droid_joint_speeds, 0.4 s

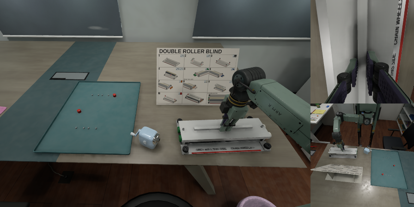R joints 86 95 -89 104 -86 90 103, 637 -286 824, 0 -2 -100, -100 -8 0, 14. Torso joints 614. Base. Head 2 45. Camera 237 3 1346, 71 2 -70, 3 -100 0

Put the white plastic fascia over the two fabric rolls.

[0.01, 0.00, 0.02, -0.02, 0.04, 0.01, -0.02, 0.78, 0.000, 0.000, 0.000, 0.000, 0.00, 0.00]
